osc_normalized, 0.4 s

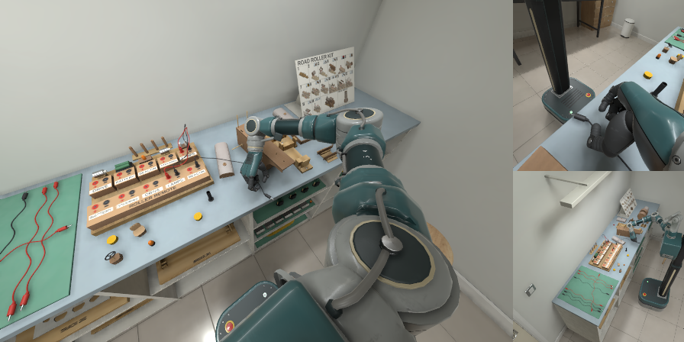R 400 -276 840, -43 -14 -89, -30 95 -1, 12, tips 17 27 107, 18 66 108, 7 43 74, -10 40 66, -21 39 60. Base. Head -36 52. Camera 115 -49 1397, 50 -36 -79, -58 -81 0

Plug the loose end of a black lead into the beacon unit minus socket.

[-0.009, -0.003, -0.038, 0.008, 0.008, 0.009, 0.74, 0.000, 0.000, 0.000, 0.000, 0.000, 0.000, 0.000, 0.000, 0.000, 0.000, 0.000, 0.000, 0.000, 0.000, 0.000, 0.000, 0.000, 0.000, 0.000, 0.000]
